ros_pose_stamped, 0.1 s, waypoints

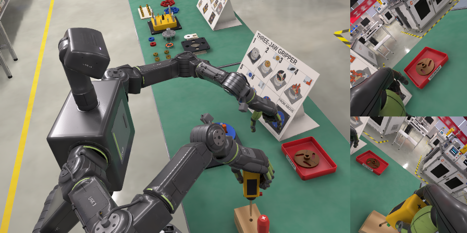R 485 -186 257, 3 0 -100, 97 23 3, 34, tips 22 22 124, 19 73 126, 4 70 125, -13 65 121, -28 67 109. L 576 172 115, 3 -2 -100, -100 -2 -3, 51, tips 15 -2 125, 15 -92 126, 7 -44 74, -10 -40 66, -21 -39 60. Base. Camera 414 -816 1003, -13 77 -63, 99 7 -12
right_pose: {position: {x: 0.4853, y: -0.1862, z: 0.2570}, orientation: {x: 0.619, y: 0.785, z: 0.009, w: 0.012}}
right_gripper: {position: 0.0344}
right_thumb: {thumb_x: 0.0222, thumb_y: 0.0220, thumb_z: 0.1242}
right_index: {index_x: 0.0186, index_y: 0.0728, index_z: 0.1257}
right_middle: {middle_x: 0.0041, middle_y: 0.0700, middle_z: 0.1251}
right_ring: {ring_x: -0.0127, ring_y: 0.0647, ring_z: 0.1215}
right_little: {little_x: -0.0279, little_y: 0.0665, little_z: 0.1094}
left_pose: {position: {x: 0.5755, y: 0.1722, z: 0.1154}, orientation: {x: -0.715, y: 0.698, z: -0.021, w: 0.003}}
left_gripper: {position: 0.0510}
left_thumb: {thumb_x: 0.0150, thumb_y: -0.0016, thumb_z: 0.1245}
left_index: {index_x: 0.0146, index_y: -0.0918, index_z: 0.1257}
left_middle: {middle_x: 0.0067, middle_y: -0.0435, middle_z: 0.0739}
left_ring: {ring_x: -0.0100, ring_y: -0.0404, ring_z: 0.0662}
left_little: {little_x: -0.0212, little_y: -0.0392, little_z: 0.0598}
base: {forward: 0.0000, left: 0.0000, turn_left: 0.000}

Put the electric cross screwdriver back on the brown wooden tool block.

right_pose: {position: {x: 0.4863, y: -0.1871, z: 0.2572}, orientation: {x: 0.615, y: 0.788, z: 0.013, w: 0.010}}
right_gripper: {position: 0.0198}
right_thumb: {thumb_x: 0.0209, thumb_y: 0.0611, thumb_z: 0.1082}
right_index: {index_x: 0.0199, index_y: 0.0461, index_z: 0.1176}
right_middle: {middle_x: 0.0047, middle_y: 0.0561, middle_z: 0.1195}
right_little: {little_x: -0.0277, little_y: 0.0681, little_z: 0.1094}
left_pose: {position: {x: 0.5760, y: 0.1716, z: 0.1144}, orientation: {x: -0.715, y: 0.699, z: -0.020, w: 0.001}}
left_gripper: {position: 0.0502}
left_thumb: {thumb_x: 0.0149, thumb_y: -0.0013, thumb_z: 0.1247}
left_index: {index_x: 0.0146, index_y: -0.0919, index_z: 0.1257}
left_middle: {middle_x: 0.0067, middle_y: -0.0435, middle_z: 0.0736}
left_ring: {ring_x: -0.0101, ring_y: -0.0407, ring_z: 0.0664}
left_little: {little_x: -0.0212, little_y: -0.0390, little_z: 0.0583}
base: {forward: 0.0000, left: -0.0002, turn_left: -0.001}
